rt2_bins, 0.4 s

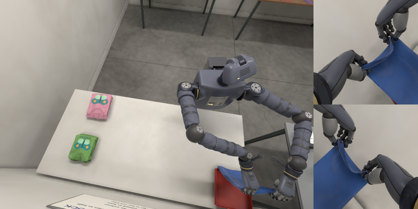R 654 103 342, 47 1 -89, 87 20 46, 0, tips 16 44 123, 21 57 125, 4 57 125, -13 53 122, -27 55 110. L 678 240 341, 43 -17 -89, -75 49 -45, 0, tips 16 -43 122, 21 -57 125, 4 -58 124, -12 -55 122, -28 -56 109. Base. Camera 559 -423 1298, -42 1 -91, 0 100 1

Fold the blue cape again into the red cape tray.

0 138 128 134 128 126 128 255 128 128 128 128 128 128 128 128 128 128 128 128 128 128 128 138 128 133 127 125 128 255 128 128 128 128 128 128 128 128 128 128 128 128 128 128 128 128 128 128
